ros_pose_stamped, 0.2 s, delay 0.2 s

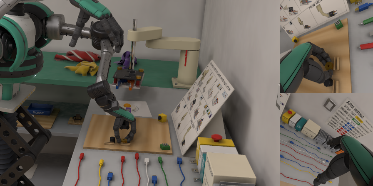R 393 -472 456, 0 0 -100, 100 0 0, 96, tips 15 -12 123, 21 106 124, 4 106 125, -13 107 122, -28 104 102. L 455 -66 24, 0 0 -100, -85 -52 0, 18, tips 15 -29 124, 24 -62 126, 6 -61 125, -10 -40 65, -22 -40 59. Base. Camera 566 -1638 713, -4 95 -31, 99 7 8
right_pose: {position: {x: 0.3933, y: -0.4721, z: 0.4557}, orientation: {x: 0.707, y: 0.707, z: 0.001, w: 0.001}}
right_gripper: {position: 0.0960}
right_thumb: {thumb_x: 0.0150, thumb_y: -0.0120, thumb_z: 0.1231}
right_index: {index_x: 0.0211, index_y: 0.1057, index_z: 0.1242}
right_middle: {middle_x: 0.0040, middle_y: 0.1062, middle_z: 0.1253}
right_ring: {ring_x: -0.0125, ring_y: 0.1067, ring_z: 0.1216}
right_little: {little_x: -0.0282, little_y: 0.1044, little_z: 0.1022}
left_pose: {position: {x: 0.4548, y: -0.0660, z: 0.0238}, orientation: {x: -0.873, y: 0.488, z: 0.002, w: 0.000}}
left_gripper: {position: 0.0180}
left_thumb: {thumb_x: 0.0149, thumb_y: -0.0286, thumb_z: 0.1243}
left_index: {index_x: 0.0238, index_y: -0.0624, index_z: 0.1255}
left_middle: {middle_x: 0.0062, middle_y: -0.0609, middle_z: 0.1254}
left_ring: {ring_x: -0.0096, ring_y: -0.0403, ring_z: 0.0654}
left_little: {little_x: -0.0215, little_y: -0.0395, little_z: 0.0588}
base: {forward: 0.0000, left: 0.0000, turn_left: 0.000}

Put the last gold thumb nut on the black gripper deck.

right_pose: {position: {x: 0.3933, y: -0.4721, z: 0.4557}, orientation: {x: 0.707, y: 0.707, z: 0.002, w: 0.001}}
right_thumb: {thumb_x: 0.0149, thumb_y: -0.0119, thumb_z: 0.1231}
right_index: {index_x: 0.0211, index_y: 0.1056, index_z: 0.1243}
right_middle: {middle_x: 0.0039, middle_y: 0.1062, middle_z: 0.1253}
right_ring: {ring_x: -0.0126, ring_y: 0.1067, ring_z: 0.1216}
right_little: {little_x: -0.0282, little_y: 0.1043, little_z: 0.1022}
left_pose: {position: {x: 0.4514, y: -0.0501, z: 0.0471}, orientation: {x: -0.881, y: 0.473, z: 0.003, w: 0.000}}
left_gripper: {position: 0.0020}
left_thumb: {thumb_x: 0.0160, thumb_y: -0.0389, thumb_z: 0.1219}
left_index: {index_x: 0.0229, index_y: -0.0562, index_z: 0.1238}
left_middle: {middle_x: 0.0062, middle_y: -0.0565, middle_z: 0.1229}
left_ring: {ring_x: -0.0096, ring_y: -0.0400, ring_z: 0.0603}
left_little: {little_x: -0.0207, little_y: -0.0400, little_z: 0.0547}
base: {forward: 0.0000, left: 0.0001, turn_left: 0.000}
